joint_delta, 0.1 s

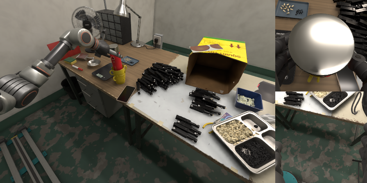R joints 35 114 -33 132 -82 34 -77, 448 -372 310, 69 25 -68, 34 -94 0, 126, tips 0 -75 145, 23 74 147, 0 74 147, -23 74 147. L joints 58 38 -19 57 -133 63 -98, 831 479 224, 76 -2 -65, 0 -100 3, 77, tips 0 48 145, 23 -45 147, 0 -46 147, -23 -47 147. Torso joints 623. Camera 356 -86 575, 57 46 -68, 62 -79 -2

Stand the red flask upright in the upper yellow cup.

Ri500500500m500500500r500500500 L500500500500500500500502t500501500i500498500m500499500r500500500
